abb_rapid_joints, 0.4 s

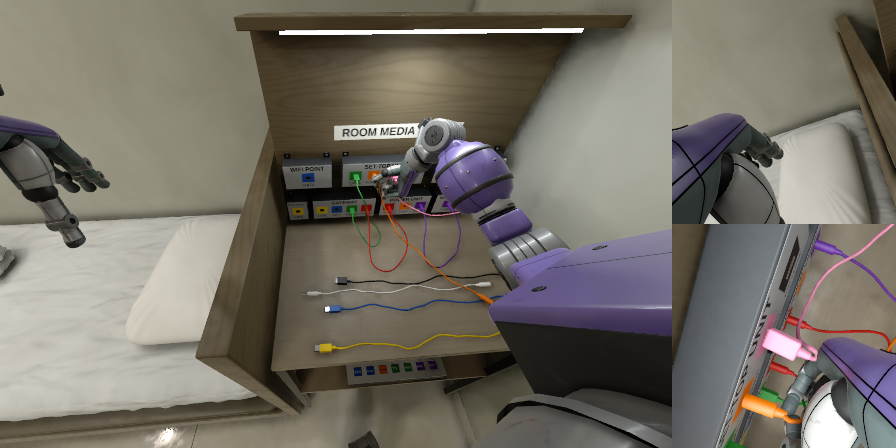R joints 47 45 -1 85 63 -90 127, 557 -366 991, 60 68 -41, -17 -39 -91, 0, tips 11 43 104, 19 56 106, 7 43 68, -10 41 63. L joints 98 45 -50 122 63 -107 61, 469 153 1187, 0 0 -100, -100 0 0, 96, tips 15 12 123, 21 -106 124, 4 -106 125, -13 -107 122. Torso joints 483. Base. Head -27 46. Camera 131 -36 1376, 62 -31 -72, -45 -89 0
T_ROB_R: MoveAbsJ [46.5,45.0,-0.8,84.5,63.1,-90.3,127.1], vmax, fine, tool0;
T_ROB_R: g_MoveTo 0.0;
T_ROB_R: Set_thumb [11.5,42.9,103.7];
T_ROB_R: Set_index [19.2,55.8,105.9];
T_ROB_R: Set_middle [6.8,42.9,68.3];
T_ROB_R: Set_ring [-10.0,41.4,62.7];
T_ROB_L: MoveAbsJ [98.0,45.0,-49.7,121.6,63.0,-107.4,60.6], vmax, fine, tool0;
T_ROB_L: g_MoveTo 96.0;
T_ROB_L: Set_thumb [15.1,12.0,123.1];
T_ROB_L: Set_index [21.1,-105.7,124.2];
T_ROB_L: Set_middle [4.0,-106.2,125.3];
T_ROB_L: Set_ring [-12.5,-106.9,121.5];
Set_torso [483.5];
Set_base [0.0,0.0,0.0];
Set_head [-26.8,45.8];

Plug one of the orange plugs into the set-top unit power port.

T_ROB_R: MoveAbsJ [46.1,46.2,0.4,84.7,64.3,-90.9,126.3], vmax, fine, tool0;
T_ROB_R: g_MoveTo 24.4;
T_ROB_R: Set_thumb [22.4,15.6,106.4];
T_ROB_R: Set_index [17.4,66.2,108.0];
T_ROB_R: Set_middle [5.7,44.3,77.9];
T_ROB_R: Set_ring [-9.8,40.5,65.5];
T_ROB_L: MoveAbsJ [97.9,45.2,-49.6,121.9,63.1,-107.5,60.7], vmax, fine, tool0;
Set_base [-0.2,0.1,0.0];
